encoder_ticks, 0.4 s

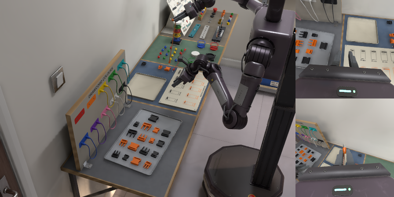R joints 74 61 -52 121 -61 -21 111, 576 -140 390, 76 40 -52, 46 -89 -1, 10. L joints 5 30 -39 131 51 -87 -2, 470 159 164, 62 1 -79, 2 -100 0, 24. Torso joints 768. Base. Camera 40 1624 1276, 29 -72 -63, -93 -37 0
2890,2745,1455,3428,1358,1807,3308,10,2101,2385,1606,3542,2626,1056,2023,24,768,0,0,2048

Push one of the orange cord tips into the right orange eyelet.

2890,2746,1456,3428,1358,1808,3308,0,2102,2385,1604,3542,2626,1055,2025,24,768,14,123,2048
